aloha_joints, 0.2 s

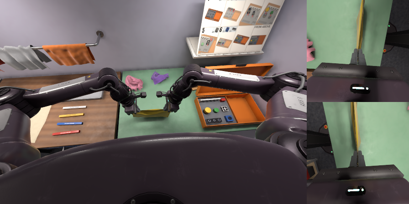R joints 68 50 -87 119 -70 -14 65, 370 -108 134, 1 25 -97, 100 -3 0, 2. L joints 68 41 -87 114 -72 -15 66, 377 62 134, -1 -24 -97, -100 3 0, 2. Torso joints 798. Base. Head -6 62. Camera 120 -7 710, 47 -5 -88, -10 -99 0
[1.191, 0.709, -1.519, 1.992, -1.264, -0.256, 1.158, 0.02, 1.180, 0.880, -1.520, 2.080, -1.223, -0.246, 1.135, 0.02, 0.798, 0.000, 0.000, 0.000, -0.101, 1.079]

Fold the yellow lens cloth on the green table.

[1.183, 0.667, -1.525, 1.937, -1.252, -0.263, 1.142, 0.00, 1.170, 0.899, -1.523, 2.043, -1.203, -0.236, 1.077, 0.00, 0.798, 0.000, 0.000, 0.000, -0.101, 1.079]
